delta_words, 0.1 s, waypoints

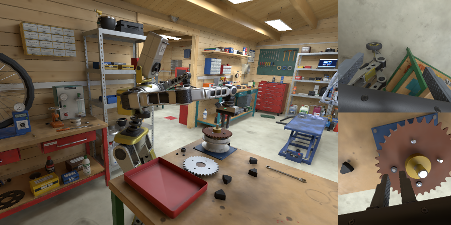R 337 330 977, -1 100 1, -73 -1 68, 18. L 153 287 1526, 0 100 0, 89 0 -45, 110. Base. Camera 500, 1 26 97, 100 -3 0

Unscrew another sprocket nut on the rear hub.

R right 1 down 3 near 1 tipaway 0 L near 1 B500500500
